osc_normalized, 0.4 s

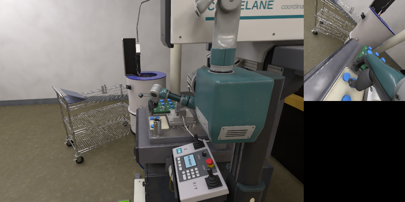R 268 -634 65, -1 0 -100, 17 -99 0, 30, tips 15 24 124, 23 69 125, 7 69 125, -10 40 66, -21 39 60. Base. Camera 293 559 610, -2 -93 -36, -100 3 -3

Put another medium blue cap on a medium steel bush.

[0.000, 0.000, -0.098, 0.000, 0.000, 0.000, 0.38, 0.000, 0.000, 0.000, 0.000, 0.000, 0.000, 0.000, 0.000, 0.000, 0.000, 0.000, 0.000, 0.000, 0.000, 0.000, 0.000, 0.000, 0.000]
